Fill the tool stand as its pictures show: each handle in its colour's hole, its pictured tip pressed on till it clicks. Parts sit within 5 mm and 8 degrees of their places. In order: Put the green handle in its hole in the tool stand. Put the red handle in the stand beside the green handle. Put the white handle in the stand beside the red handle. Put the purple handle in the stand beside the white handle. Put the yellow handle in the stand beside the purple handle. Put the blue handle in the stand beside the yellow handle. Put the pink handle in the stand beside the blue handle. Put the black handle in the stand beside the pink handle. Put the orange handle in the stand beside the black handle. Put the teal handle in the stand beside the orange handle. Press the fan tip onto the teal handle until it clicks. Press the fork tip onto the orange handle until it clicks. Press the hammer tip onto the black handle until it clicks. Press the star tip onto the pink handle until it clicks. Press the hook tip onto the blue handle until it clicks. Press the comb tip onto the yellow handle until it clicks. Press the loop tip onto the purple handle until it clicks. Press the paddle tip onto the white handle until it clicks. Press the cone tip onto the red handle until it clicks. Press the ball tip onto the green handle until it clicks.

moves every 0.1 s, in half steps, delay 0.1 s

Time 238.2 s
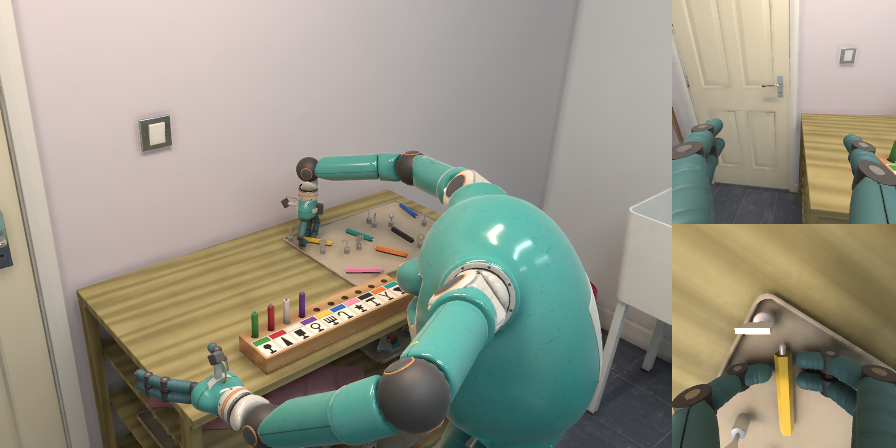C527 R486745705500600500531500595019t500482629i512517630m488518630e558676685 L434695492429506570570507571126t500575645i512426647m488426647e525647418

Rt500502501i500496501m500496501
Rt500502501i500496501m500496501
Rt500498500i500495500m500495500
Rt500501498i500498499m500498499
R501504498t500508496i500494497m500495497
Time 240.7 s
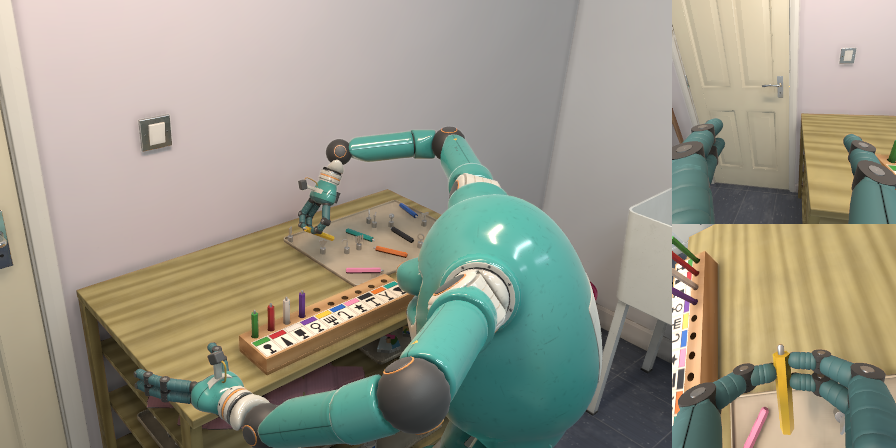C527 R488716661465582455445521581010t500485629i512512630m488512630e582660689 L433695492429506570570507571126t500575645i512426647m488426647e525647418

R507490381478464557500
R508496384475474553500
R508498384471484548500
R508500384466492542500
R507502386463498536500
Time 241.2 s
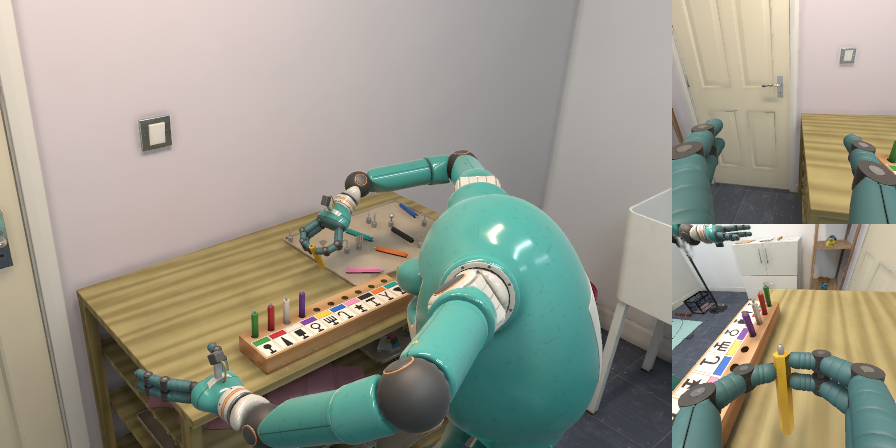C527 R490713625446542427420501560010t500485629i512512630m488512630e594683686 L433695492429506570570507571126t500575645i512426647m488426647e525647418

R506504394464500527500
R505502406467500522500
R505502422474500519500
R503502440480500516500
R503502459486500510500
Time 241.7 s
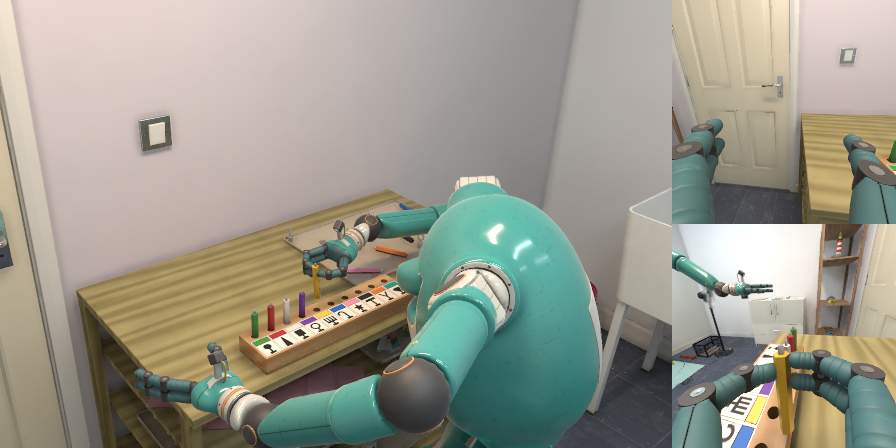C527 R491713601440509421420500560010t500485629i512512630m488512630e596711674 L433695492429506570570507571126t500575645i512426647m488426647e525647418

R502502475491500506500e500528481
hold
R499500497
hold
hold
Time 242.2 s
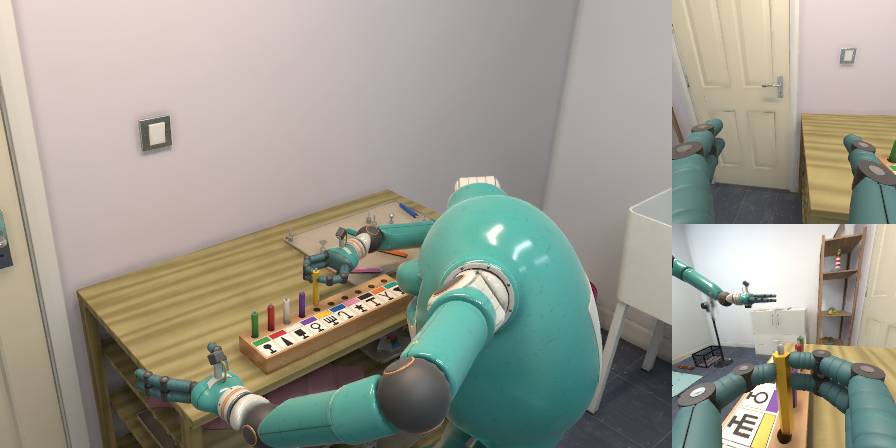C527 R491713597440505420420500560010t500485629i512512630m488512630e596714671 L433695492429506570570507571126t500575645i512426647m488426647e525647418

hold
hold
hold
R501502503
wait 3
R502502497
R503506495
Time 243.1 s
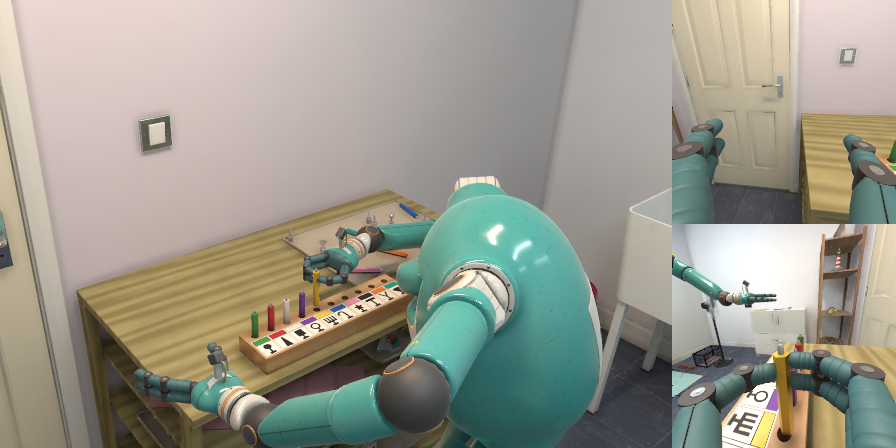C527 R491714597440505420420500560010t500485629i512512630m488512630e596715671 L433695492429506570570507571126t500575645i512426647m488426647e525647418

R503510495501500503500
R503512495
R501514498
R500518500
R499522502
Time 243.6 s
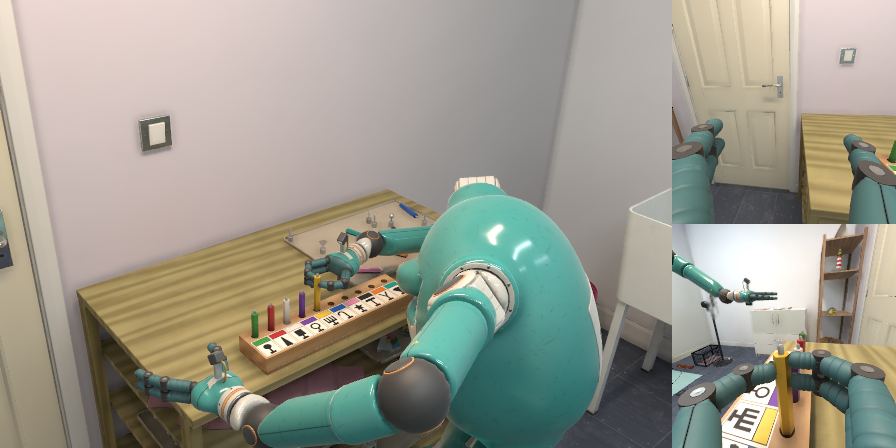C527 R492718596440504420420499560010t500485629i512512630m488512630e597718668 L433695492429506570570507571126t500575645i512426647m488426647e525647418

R501524503
R501524503
R501522503
R499518502
R499512502
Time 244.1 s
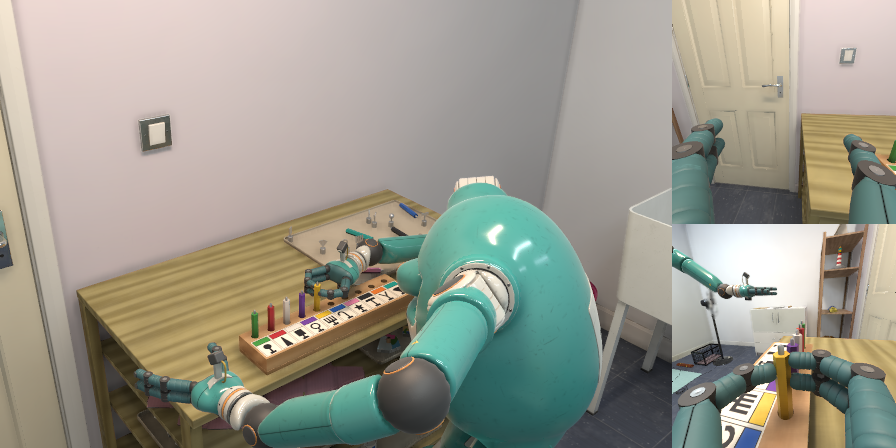C527 R492724597440504420420499560010t500485629i512512630m488512630e599721665 L433695492429506570570507571126t500575645i512426647m488426647e525647418

R500506500
hold
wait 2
Rt500507496i500494498m500494497
Rt500500499i500499500m500499500
Rt500499500i500501500m500501500
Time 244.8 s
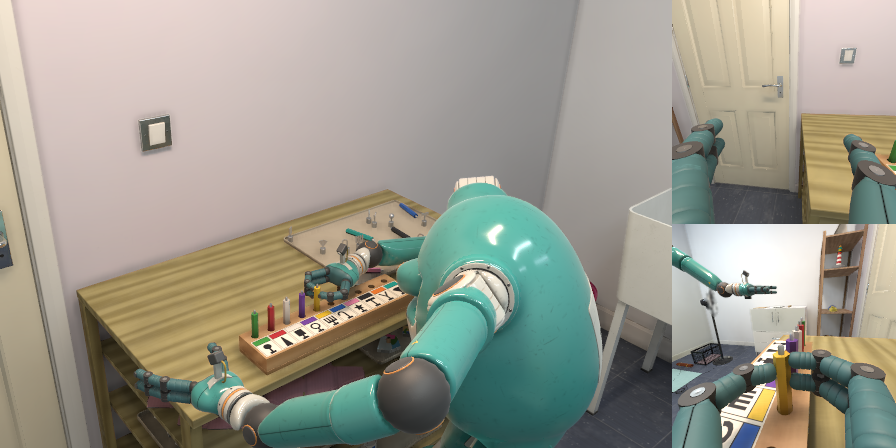C527 R492724597440504420420499560010t500485629i512512630m488512630e599721664 L433695492429506570570507571126t500575645i512426647m488426647e525647418

Rt500498500i500503500m500503500
Rt500497500i500504500m500504500
Rt500494500i500508500m500507500
Rt500495500
Rt500497500
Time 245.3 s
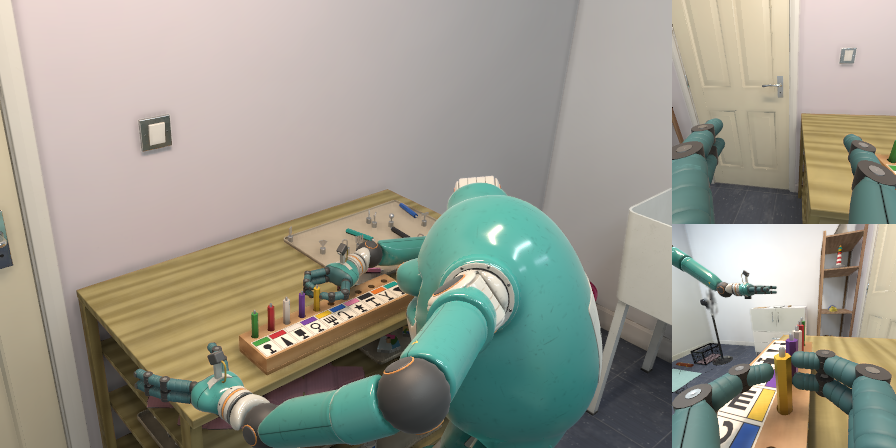C527 R492724597440504420420499560022t500479629i512518630m488518630e599721665 L433695492429506570570507571126t500575645i512426647m488426647e525647418

Ri500502500
hold
hold
hold
hold
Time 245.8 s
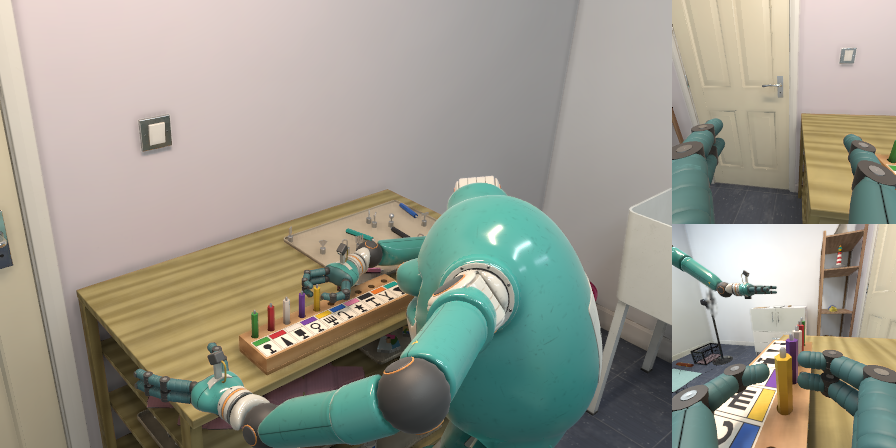C527 R492724597440504420420499560026t500477629i512521630m488520630e599721665 L433695492429506570570507571126t500575645i512426647m488426647e525647418

hold
R505490508
R512476515
R518466524
R522462528503500499500
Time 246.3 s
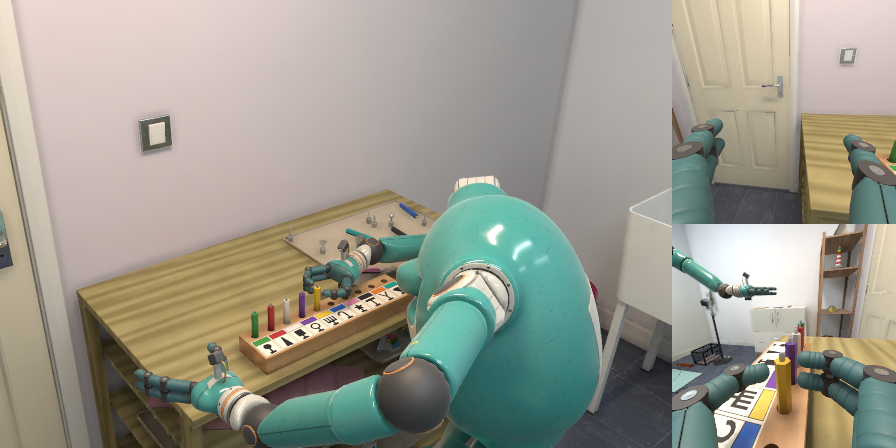C527 R493722598440504420420499560026t500477629i512521630m488520630e600720666 L433695492429506570570507571126t500575645i512426647m488426647e525647418

R522472533507498500500
R520484536510498499500
R522492543514500500500e528460520
R528498553519500500500e531450522
R532500568524498499500
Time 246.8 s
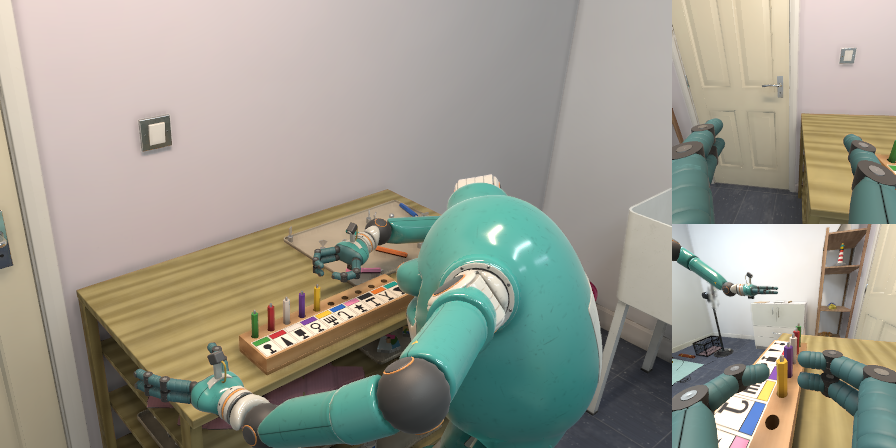C527 R500715610440512421420493560026t500477629i512521630m488520630e609707673 L433695492429505570570507571126t500575645i512426647m488426647e525647418

R536500580529496499500
R545498593534494498500
R550498603537492498500
R554498613542490498500
R554498615542490498500e533438507
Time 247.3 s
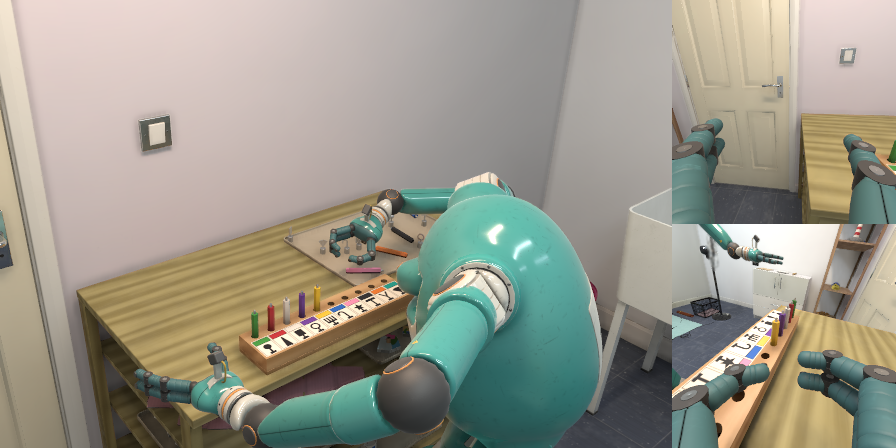C527 R512715635444537426417477551026t500477629i512521630m488520630e620690677 L434695492429505570570507571126t500575645i512426647m488426647e525647418

R555500618543488496500e527444506
R555500618543486496500e518452505
R554502620541484495500e510456506
R554506620540484493500e502460508
R556510621540482493500e497464508
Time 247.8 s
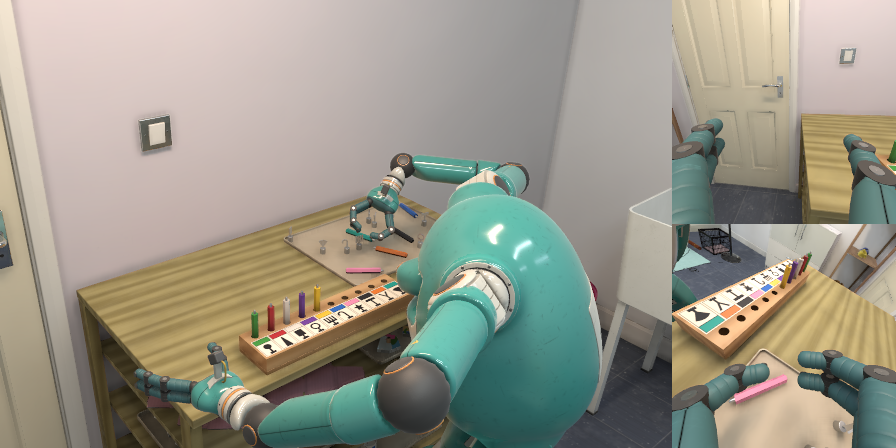C527 R526716664453563438412465531026t500477629i512521630m488520630e625679678 L434695492429506570570507571126t500575645i512426647m488426647e525647418

R557514619540482493500e495466508
R557518619540480490500
R556520621540480490500
R554522620538478489500
R554524620537478486500e478468512
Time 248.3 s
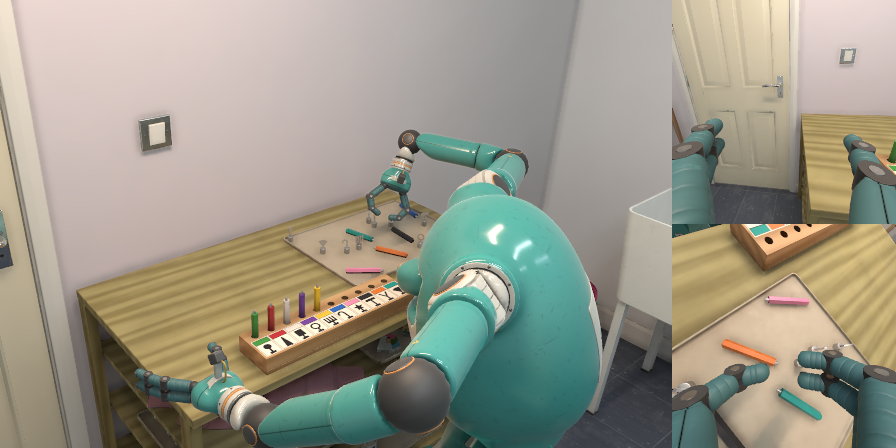C527 R544720700470587460406467499026t500477629i512521630m488520630e622670681 L433695492429506570570507571126t500575645i512426647m488426647e525647418

R554524620537478486500
R555524618536476485500
R550524611531478484500
R545524600529480485500
R539524587525482487500
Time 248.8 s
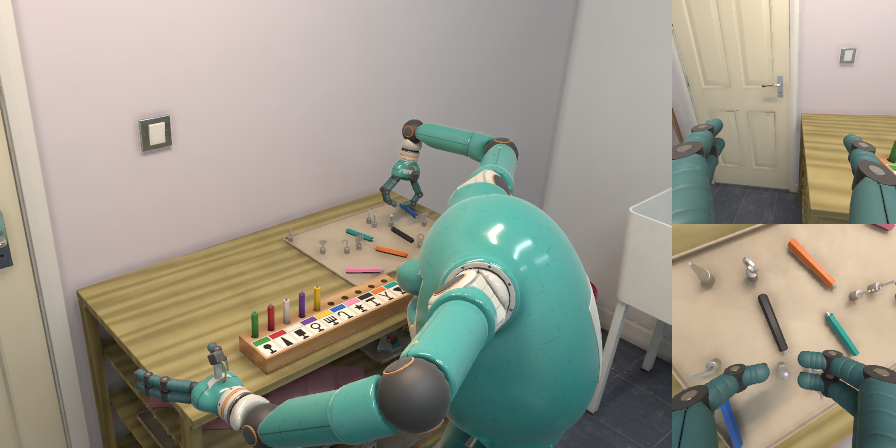C527 R559726731488598484406484471026t500477629i512521630m488520630e614664684 L433695492429506570570507571126t500575645i512426647m488426647e525647418

R535522575522486488500e473492509
R529518559516488489500e478492505
R521514545513490491500e480498506
R514510530509494494500e486500503
R509508520507496497500e491498504
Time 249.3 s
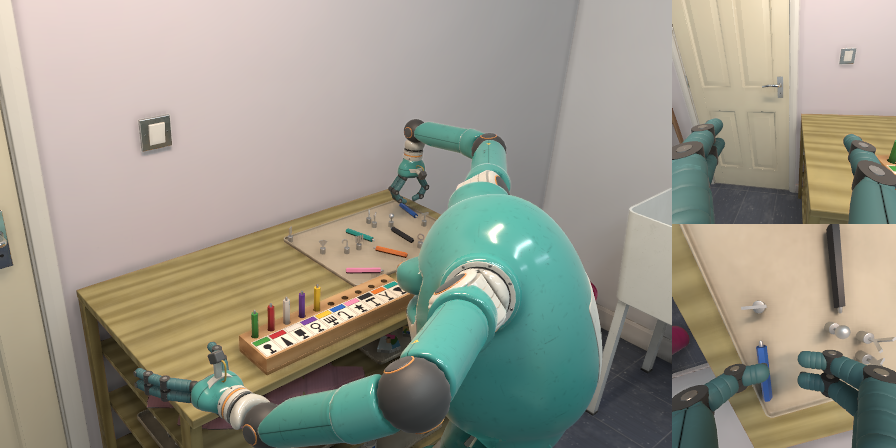C527 R567731748499600498409498459026t500477629i512521630m488520630e607664686 L433695492429506570570507571126t500575645i512426647m488426647e525647418

Re500498500
hold
hold
hold
R503502502
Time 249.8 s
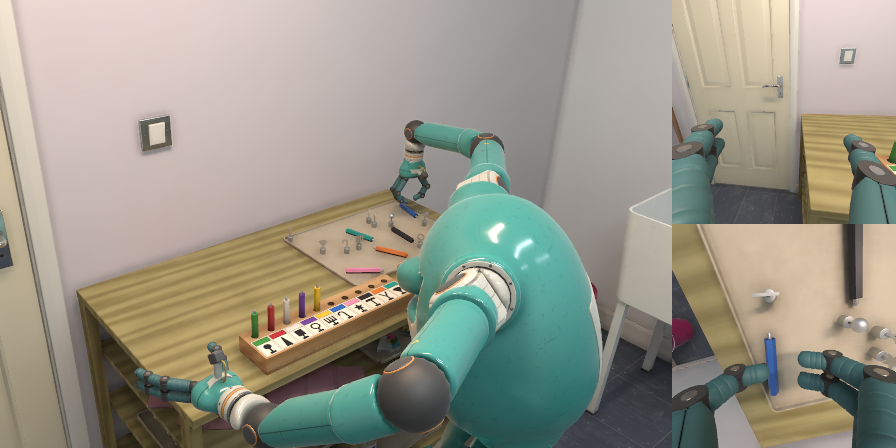C527 R568731749500600500409500458026t500477629i512521630m488520630e607663686 L434695492429506570570507571126t500575645i512426647m488426647e525647418

R510506506
R512520510
R514532511500502500500
R511540509
R507542504
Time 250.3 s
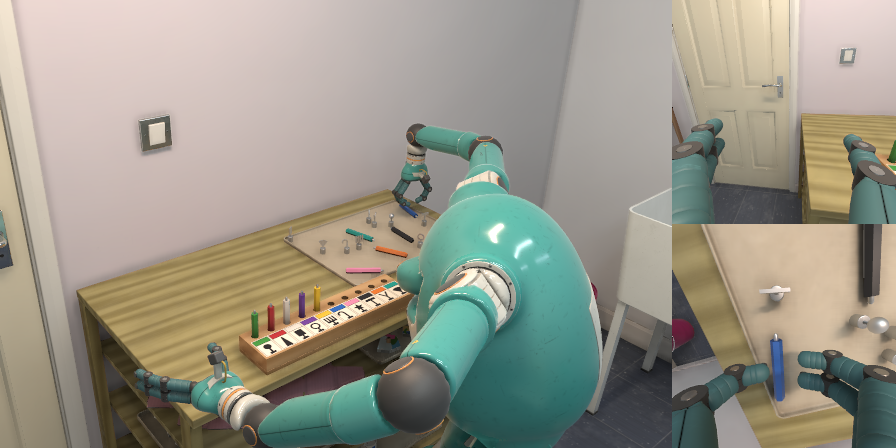C527 R571736751500600500409500458026t500477629i512521630m488520630e606667686 L433695492429506570570507571126t500575645i512426647m488426647e525647418

R503536502
R502530501
R500520500
R500512500
R496506500
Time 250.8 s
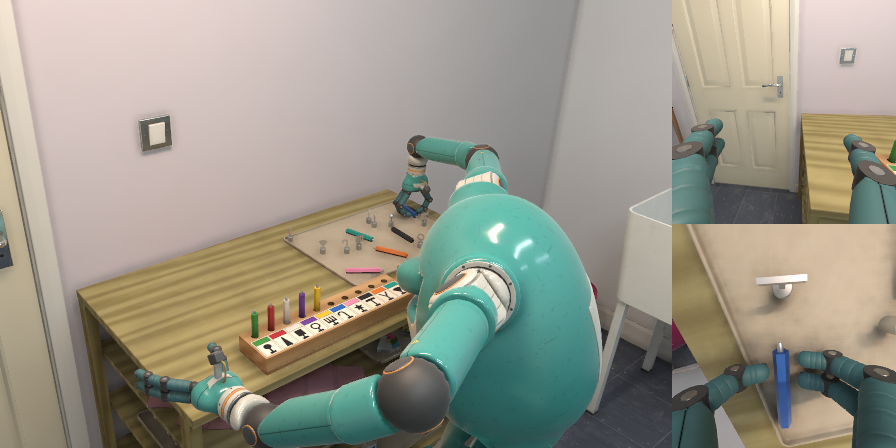C527 R572744752500600500409500458026t500477629i512521630m488520630e605672686 L433695492429506570570507571126t500575645i512426647m488426647e525647418

R493506496
R492506495
R493504496t500500501
R492504495
R492504495t500501501
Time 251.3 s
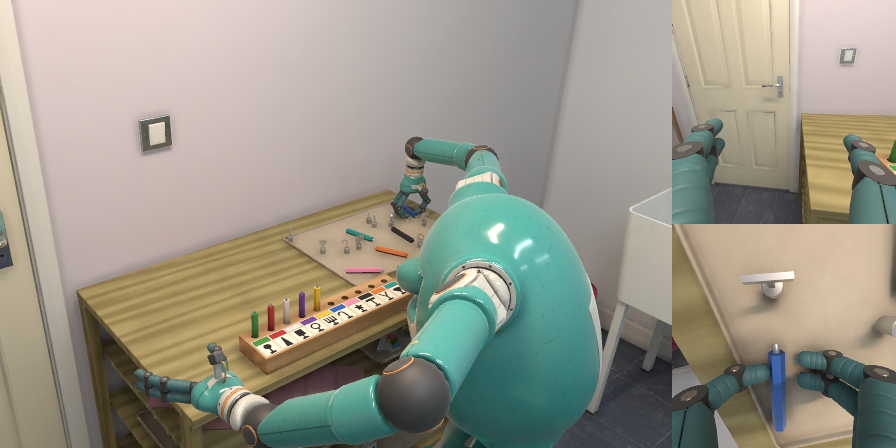C527 R570745751500600500409500458026t500477629i512521630m488520630e605672686 L433695492429506570570507571126t500575645i512426647m488426647e525647418

R495508497
R497512498
R498512499
Rt500503499
hold
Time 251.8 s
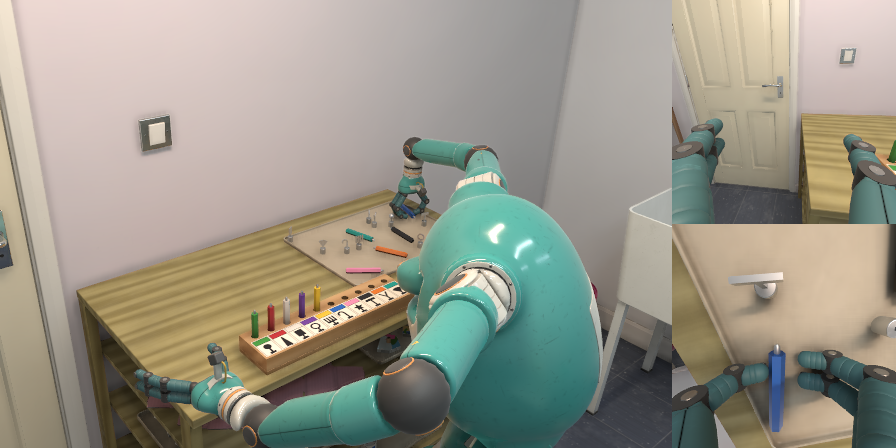C527 R569745751501600501409501458027t500477630i512521630m488520630e604672687 L434695492429506570570507571126t500575645i512426647m488426647e525647418

hold
R498508499t500506500i500495500m500495500
R498506499
Ri500495500
R500502500t500503500i500495500m500495500
Ri500495500m500495500
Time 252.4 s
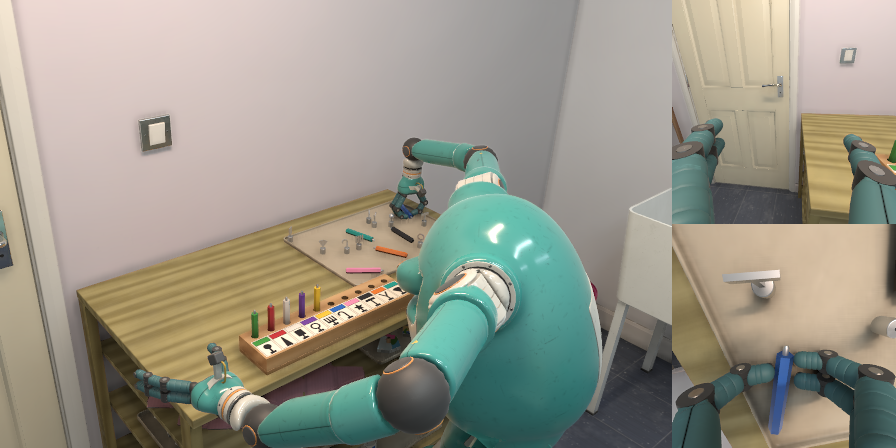C527 R568745751500600500409500458016t500483629i512517630m488516630e604672687 L433695492429506570570507571126t500575645i512426647m488426647e525647418

Rt500497500i500501500
R500502500t500499500i500499500m500501500
Rt500505497i500496498m500497498
R500504500t500511494i500491496m500493496
Rt500514492i500488494m500489494
